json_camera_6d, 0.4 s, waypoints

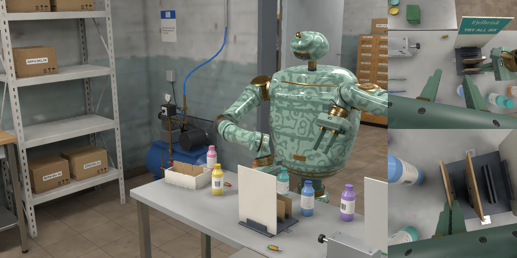R 304 253 1639, 27 96 2, -74 21 -64, 2. L 438 67 1494, -45 89 -2, -46 -21 86, 40. Base. Camera 765, -3 -96 -26
{"right": {"position": [0.304, 0.253, 1.639], "rotation": [0.623, -0.159, -0.766, -0.735, 0.215, -0.643], "gripper": 0.002}, "left": {"position": [0.438, 0.067, 1.494], "rotation": [-0.765, -0.396, -0.508, -0.461, -0.213, 0.861], "gripper": 0.040}, "base": [0.000, 0.000, 0.000]}

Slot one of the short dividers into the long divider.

{"right": {"position": [0.295, 0.190, 1.630], "rotation": [0.590, -0.152, -0.793, -0.766, 0.205, -0.609], "gripper": 0.000}, "left": {"position": [0.438, 0.067, 1.494], "rotation": [-0.765, -0.396, -0.508, -0.461, -0.213, 0.861], "gripper": 0.040}, "base": [0.000, 0.000, 0.000]}
